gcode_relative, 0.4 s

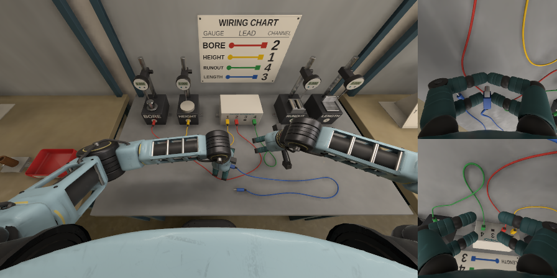R 422 -230 111, 41 1 -91, -17 98 -7, 29, tips 19 -23 109, 19 23 109, -19 23 109, -19 -23 109. L 359 -66 53, 15 -18 -97, 93 -32 20, 0, tips 19 6 109, 19 -7 110, -19 -13 109, -19 13 109. Base. Head 0 57. Camera 123 -3 618, 54 0 -84, 0 -100 0

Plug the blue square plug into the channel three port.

T1 G91 G1 X-7.5 Y105.2 Z1.2 A12.8 B4.2 C3.7 S29.2
T2 G91 G1 X59.5 Y44.9 Z19.6 A-8.9 B-19.1 C-25.8 S0.0
